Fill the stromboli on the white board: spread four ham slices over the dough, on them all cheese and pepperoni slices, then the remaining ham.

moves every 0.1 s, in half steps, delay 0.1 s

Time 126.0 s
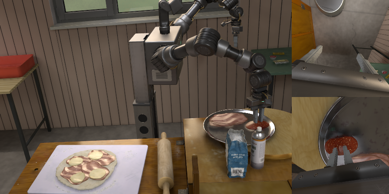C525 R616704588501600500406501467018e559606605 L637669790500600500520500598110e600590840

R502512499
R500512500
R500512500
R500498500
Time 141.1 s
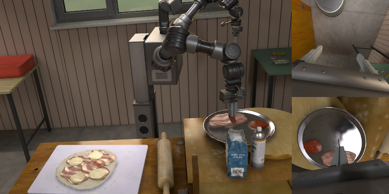C525 R580687576501600501404501472001e525598595 L637669790500600500520500598110e600590840

R340520461499528503500e356532483
R338520462499532503500e360530497
R337522465499532503500e373508517
R338524467501534502500e385488536
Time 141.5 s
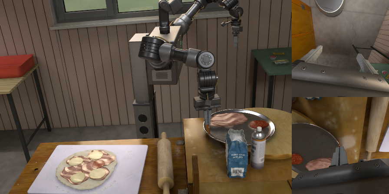C525 R550690569501600500400501490001e497604591 L637669790500600500520500598110e600590840

R333524469499534503500e391480546
R335522474498532501500
R334524477498528501500
R335528479501526502500
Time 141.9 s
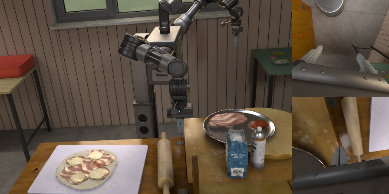C525 R519695563501600500401501511001e475602598 L637669790500600500520500598110e600590840

R334530483501522502500
R336530487501516502500
R336530492498510501500
R336530493
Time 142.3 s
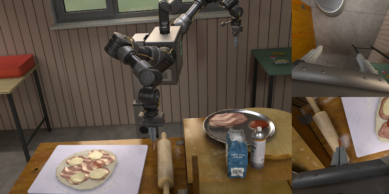C525 R487701560501600500403501524001e460602607 L637669790500600500520500598110e600590840

R336532498
R337534500
R337536500
R337536500
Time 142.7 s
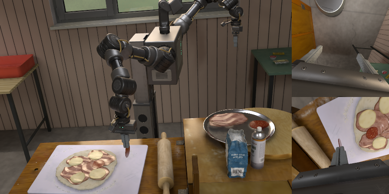C525 R456707560501600500403501525001e450605614 L637669790500600500520500598110e600590840

R341542504
R347554508496500502500e459564506
R367568515494500501500
R390576518488502498500
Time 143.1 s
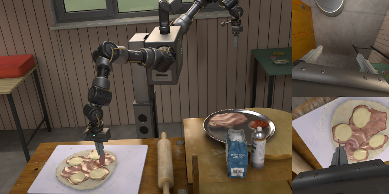C525 R426717561501600499403502525001e443613616 L637669790500600500520500598110e600590840

R413576520483502496500
R425568519481500495500
R442554516481500497500
R457538512486500497517
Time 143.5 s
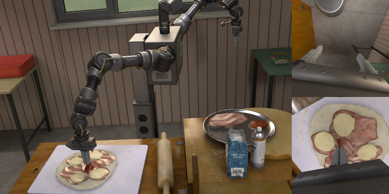C525 R409731564504599488403507525001e433627622 L637669790500600500520500598110e600590840

R476520506
R492508501496500500500
hold
hold
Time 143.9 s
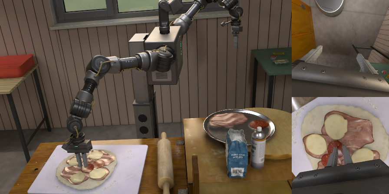C525 R404735565505598483403509525018e429632626 L637669790500600500520500598110e600590840

R500498500
hold
hold
hold
R508482499505500502500
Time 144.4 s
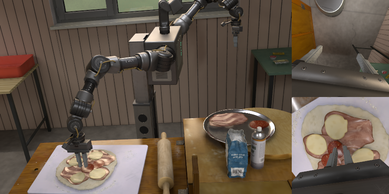C525 R404734565505598483404509525018e429632626 L637669790500600500520500598110e600590840

R520462500510500502500e515470485
R549434497518500506500e531440476
R579416497522500506500
R621418494522500506500
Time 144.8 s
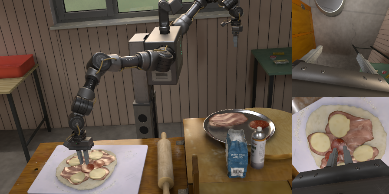C525 R408728565503599489403506525018e432627624 L637669790500600500520500598110e600590840

R649434493517498504500
R666446492510494502500
R669448493504492500500
R669450493502488499500
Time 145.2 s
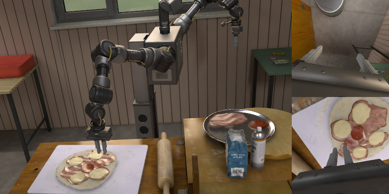C525 R434714564500600500403500524018e442611618 L637669790500600500520500598110e600590840

R669450493499484498500e542464480
R670454497499480498500
R673456498499480498500
R671462503502478499500
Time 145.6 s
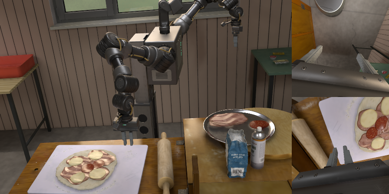C525 R466705563499600500401500514018e450603615 L637669790500600500520500598110e600590840

R674464506501476497500
R675468513501474497500
R675472517501474497500
R672478522502472499500
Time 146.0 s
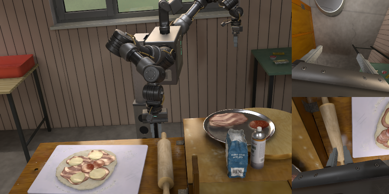C525 R499697564500600500400500499018e463599607 L637669790500600500520500598110e600590840

R673482524500474500500
R675484528499474498500
R674488531499476498500
R669492535501478497500
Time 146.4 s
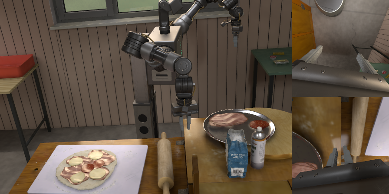C525 R532694568499600500402499482018e482600596 L637669790500600500520500598110e600590840

R667496540501480497500
R668498542499482498500
R669502545499484498500
R671504549499486498500
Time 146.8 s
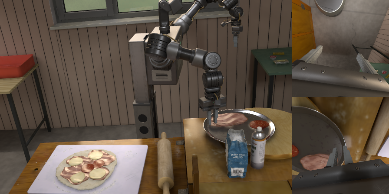C525 R563693576499600500405499469018e508601591 L637669790500600500520500598110e600590840

R672506551501490497500
R659508548499494498500
R642512542
R623522535498498501500
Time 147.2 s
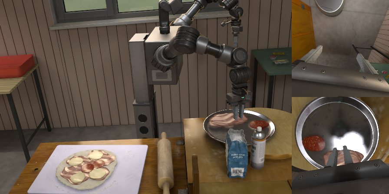C525 R595695585498600500407499462018e539599598 L637669790500600500520500598110e600590840

R608532530499498503500
R584536523497498503500
R559530516
R532516508497500499500
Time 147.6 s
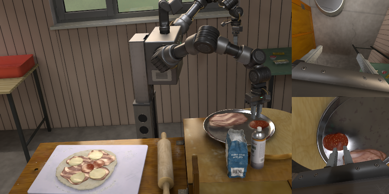C525 R615701592496600499408496461018e561604607 L637669790500600500520500598110e600590840

hold
hold
hold
hold
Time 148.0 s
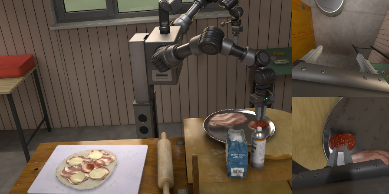C525 R619703593496600498408496461018e565606609 L637669790500600500520500598110e600590840

R502502499
R503504497
R503506492
R504506490
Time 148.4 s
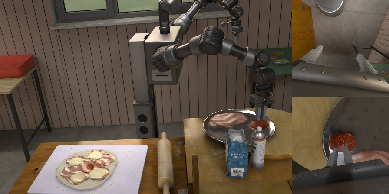C525 R620703592496600498408496461018e565606609 L637669790500600500520500598110e600590840

R505506491
R504508494
R502508495
R502510495
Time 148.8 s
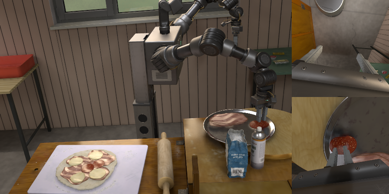C525 R621705591496600498408496461018e566608609 L637669790500600500520500598110e600590840

R501510497
R500512500
R500512500
R500512500
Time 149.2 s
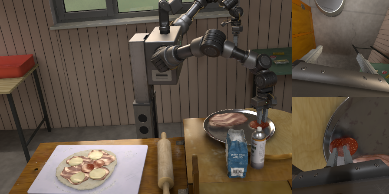C525 R621707590496600498408496461018e567609609 L637669790500600500520500598110e600590840

R500500500
hold
hold
hold
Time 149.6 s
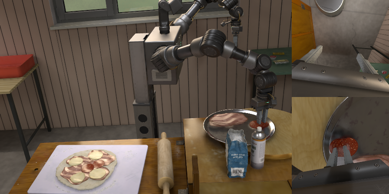C525 R621707590496600498408496461018e567609609 L637669790500600500520500598110e600590840

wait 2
R500502500
R497504499
R492506497
R487504495500500500481
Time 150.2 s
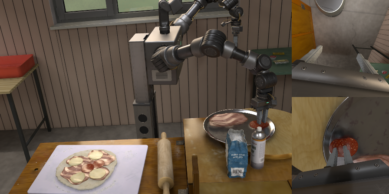C525 R621707590496600498408496461018e567609609 L637669790500600500520500598110e600590840

hold
hold
hold
hold
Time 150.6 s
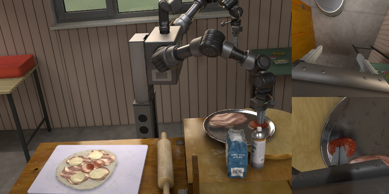C525 R619707590496600498408496461001e566609608 L637669790500600500520500598110e600590840

R499496498
R499484498
R499472498
R498466501
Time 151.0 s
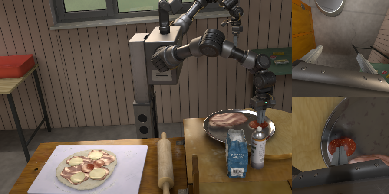C525 R619705589496600498408496461001e565608608 L637669790500600500520500598110e600590840

R498476501
hold
R500498500
hold
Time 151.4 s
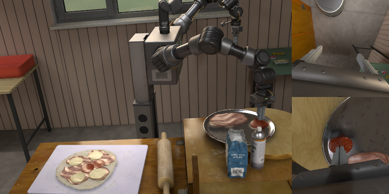C525 R619701590496600498408496461001e564606609 L637669790500600500520500598110e600590840

hold
R495482498
R488460497501500497500
R468428492502500495500e449460487
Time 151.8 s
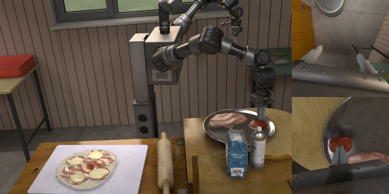C525 R619700589496600498408496461001e564605609 L637669790500600500520500598110e600590840

R444412485502500495500e422456475
R406430473503502497500e393462458
R371466463501504497500e372480444
R351500457502510499500
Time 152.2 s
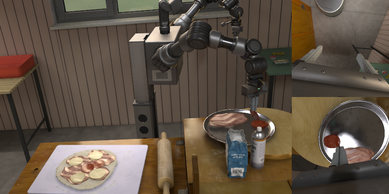C525 R606686586500600499408500462001e550598605 L637669790500600500520500598110e600590840

R346512455500514500500e355508446
R344516455501520502500e358516458
R346516459501522502500e357526465
R344518464501526502500e357530476
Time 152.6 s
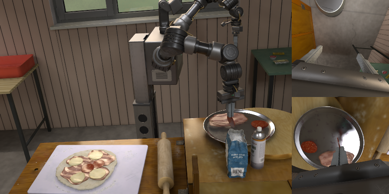C525 R577688577501600500404501471001e522598594 L637669790500600500520500598110e600590840

R345520468499528503500e365516494
R341522470499532503500e368504512
R341520474499534503500e376498525
R340520477501534502500e380496534
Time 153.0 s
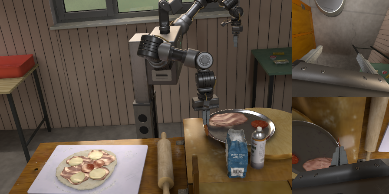C525 R548692571501600500401501489001e496602592 L637669790500600500520500598110e600590840

R340520481499532503500
R339522484499530503500
R339524488499530503500
R338524493500526500500
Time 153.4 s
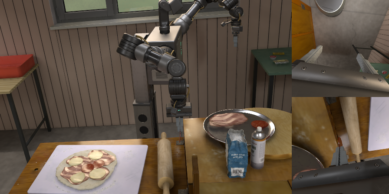C525 R518696567500600500400500510001e474602599 L637669790500600500520500598110e600590840

R341526498500522500500
R342526502500516500500
R342526506499512503500
R343528510
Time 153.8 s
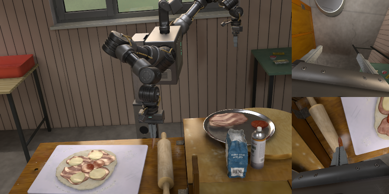C525 R487701567501600500403501523001e457601610 L637669790500600500520500598110e600590840

R343530514
R345530518e443518550
R343530519e448524546
R346530520
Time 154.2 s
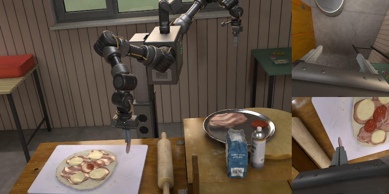C525 R457707570500600500403500525001e445603620 L637669790500600500520500598110e600590840

R346534520
R351542522
R359554521
R379566521
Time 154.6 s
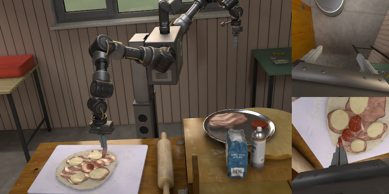C525 R428714574500600500403500525001e437609627 L637669790500600500520500598110e600590840

R400574521
R419574519
R433564516
R447550514
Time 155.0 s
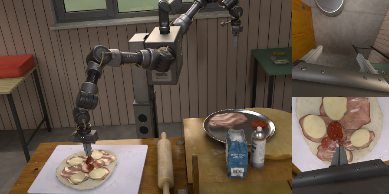C525 R409728578500600500403500525001e432621627 L637669790500600500520500598110e600590840

R461536510501500502517e487544501
R478520505
R492508501500500500500
hold
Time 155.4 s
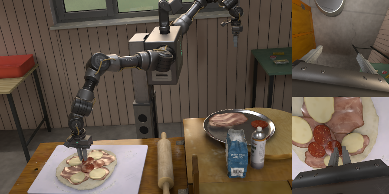C525 R402734580500600500403500525018e429629627 L637669790500600500520500598110e600590840

hold
hold
hold
hold
R506484499503500503500
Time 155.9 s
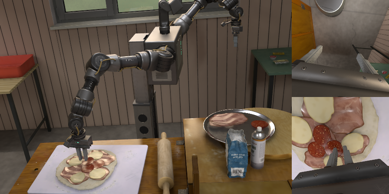C525 R402735580500600500403500525018e429630627 L637669790500600500520500598110e600590840

R518464497508500508500
R544436492512500512500
R573420487515500515500
R610422482513500514500
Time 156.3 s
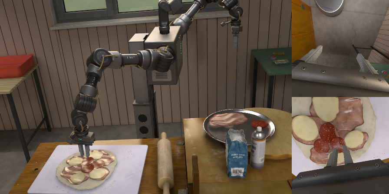C525 R407726578494600505403493525018e432624625 L637669790500600500520500598110e600590840

R636436477508498509500
R655448476500496500500e535448490
R656452473492494492500e522462500
R660452473487490486500
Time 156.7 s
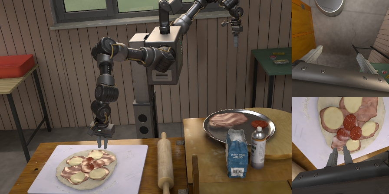C525 R433714574489599508403487523018e442610620 L637669790500600500520500598110e600590840

R660454473488488481500
R661454475491486484500
R662456477495482487500
R665460480497480493500
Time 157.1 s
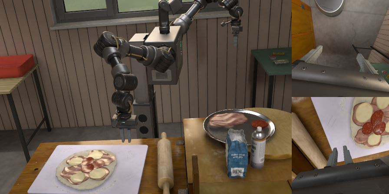C525 R463705569498600501401497515018e445604620 L637669790500600500520500598110e600590840

R666464486500480496500e559490449
R668468492501478497500
R666470497499478498500
R666474503499476498500
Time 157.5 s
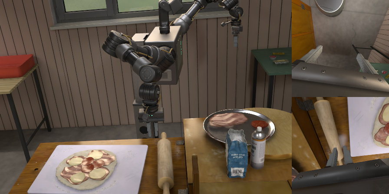C525 R495698567499600500400499501018e457601611 L637669790500600500520500598110e600590840

R667476510500476500500
R667482514502476499500
R668486518501476497500
R667490525501478497500
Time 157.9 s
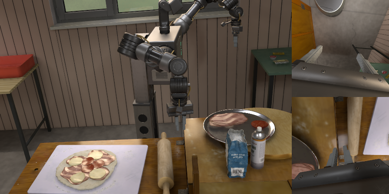C525 R526694569499600500401499485018e474601599 L637669790500600500520500598110e600590840

R665492530499480498500
R662494533499482498500e634502473
R659496537499484498500e640484493
R659500541499486498500e648474511
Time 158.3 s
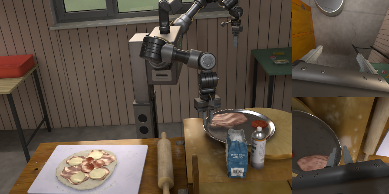C525 R557693574499600500404499472018e498604591 L637669790500600500520500598110e600590840

R663502546499486498500
R664506550499488498500
R663506550
R650508545499496498500
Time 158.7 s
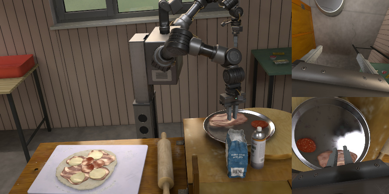C525 R587694583498600500406498465018e528600594 L637669790500600500520500598110e600590840

R632512540500498500500
R613524535498498501500
R599536529497498503500
R577536522497500503500
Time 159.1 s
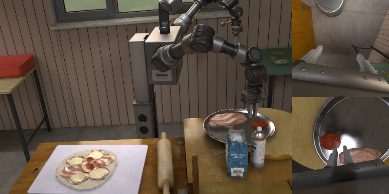C525 R612698591497600500407497464018e554601604 L637669790500600500520500598110e600590840

R554530514497500503500
R529516507
hold
hold
